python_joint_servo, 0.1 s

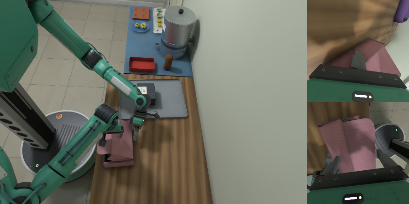R joints 51 37 -70 108 63 -96 -39, 494 -152 164, -8 -1 -100, -97 -24 8, 108. L joints 34 1 -39 58 67 -67 16, 616 -99 52, -6 -73 -68, -5 -67 74, 0. Torso joints 764. Base. Camera 673 -495 1043, 1 55 -84, 99 12 9
right.servo_j([0.882, 0.643, -1.219, 1.883, 1.092, -1.680, -0.683])
right.gripper.move(0.108)
left.servo_j([0.599, 0.010, -0.677, 1.005, 1.162, -1.173, 0.271])
left.gripper.move(0.000)
torso.move(0.764)
base.move(0.000, 0.000, 0.000)

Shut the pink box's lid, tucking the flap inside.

right.servo_j([0.873, 0.646, -1.222, 1.878, 1.064, -1.652, -0.691])
left.servo_j([0.599, 0.010, -0.676, 1.004, 1.163, -1.174, 0.270])
